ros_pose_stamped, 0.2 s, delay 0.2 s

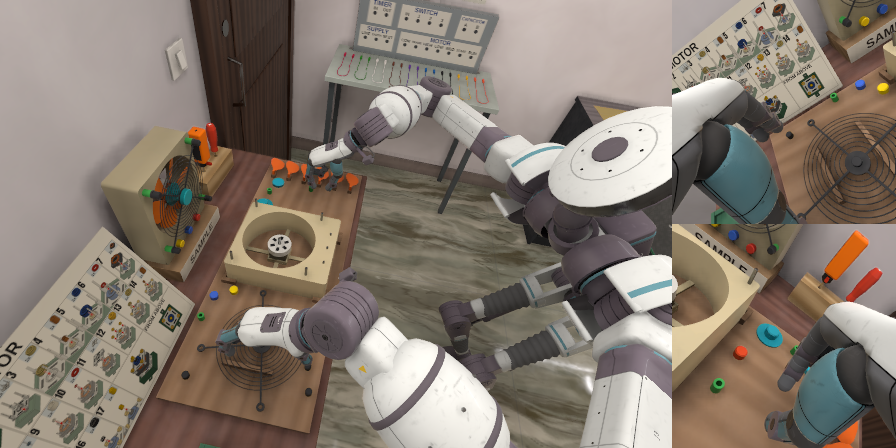R 678 -376 936, 4 -1 -100, 96 -27 4, 14, tips 22 33 153, 24 80 155, 8 54 93. L 863 164 1018, 0 0 -100, -94 34 0, 119, tips 22 14 152, 30 -130 154, 6 -130 154. Base. Camera 860 443 1697, -20 -64 -74, -98 17 11
right_pose: {position: {x: 0.6779, y: -0.3763, z: 0.9365}, orientation: {x: 0.798, y: 0.603, z: 0.011, w: 0.016}}
right_gripper: {position: 0.0136}
right_thumb: {thumb_x: 0.0217, thumb_y: 0.0329, thumb_z: 0.1533}
right_index: {index_x: 0.0236, index_y: 0.0797, index_z: 0.1551}
right_middle: {middle_x: 0.0083, middle_y: 0.0542, middle_z: 0.0928}
left_pose: {position: {x: 0.8628, y: 0.1641, z: 1.0176}, orientation: {x: -0.572, y: 0.820, z: -0.001, w: 0.002}}
left_gripper: {position: 0.1190}
left_thumb: {thumb_x: 0.0215, thumb_y: 0.0136, thumb_z: 0.1519}
left_index: {index_x: 0.0299, index_y: -0.1297, index_z: 0.1536}
left_middle: {middle_x: 0.0058, middle_y: -0.1302, middle_z: 0.1545}
base: {forward: 0.0000, left: 0.0000, turn_left: 0.000}

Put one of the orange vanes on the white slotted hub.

right_pose: {position: {x: 0.6358, y: -0.4321, z: 0.9176}, orientation: {x: 0.822, y: 0.568, z: 0.015, w: 0.022}}
right_gripper: {position: 0.0096}
right_thumb: {thumb_x: 0.0207, thumb_y: 0.0375, thumb_z: 0.1528}
right_index: {index_x: 0.0236, index_y: 0.0787, index_z: 0.1551}
right_middle: {middle_x: 0.0083, middle_y: 0.0543, middle_z: 0.0936}
left_pose: {position: {x: 0.8630, y: 0.1641, z: 1.0175}, orientation: {x: -0.572, y: 0.820, z: 0.000, w: 0.002}}
